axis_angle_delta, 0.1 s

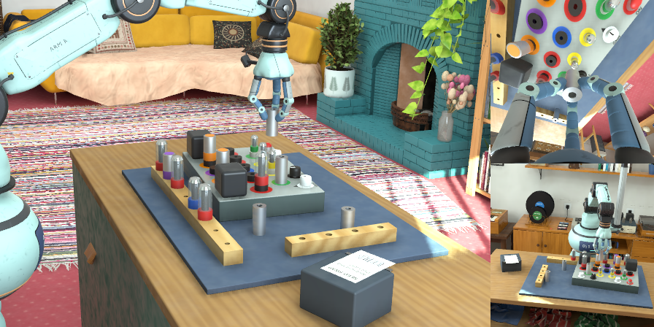R 657 68 211, -1 -1 -100, 99 -10 0, 21, tips 0 -18 146, 16 9 146, -16 10 146. Base. Camera -72 -1504 646, 37 88 -31, 92 -38 1

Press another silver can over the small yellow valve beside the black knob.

position: 0.3 0.7 -2.3; rotation: 0.52 -0.76 0.39 0.5; gripper: 0.6; thumb: 0.0 2.5 -1.4; index: -2.9 -1.7 -2.1; middle: 3.0 -1.9 -2.3
